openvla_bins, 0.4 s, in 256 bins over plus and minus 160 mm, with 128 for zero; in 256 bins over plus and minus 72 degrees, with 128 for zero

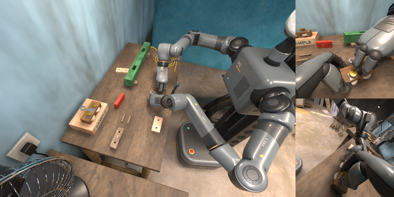R 89 -63 849, -6 62 78, -11 77 -62, 17, tips 17 29 124, 25 61 124, 6 63 125, -13 40 67. L 61 7 826, 18 11 98, 97 12 -19, 43, tips 17 -17 123, 26 -76 125, 6 -77 125, -14 -43 56. Base. Camera 674, 6 -62 -78

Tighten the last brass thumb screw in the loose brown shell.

128 128 129 127 132 133 0 128 132 126 128 126 127 128 125 126 128 128 125 128 128 128 128 128 128 74 128 128 128 128 128 128 128 128 128 128 128 128 128 128 128
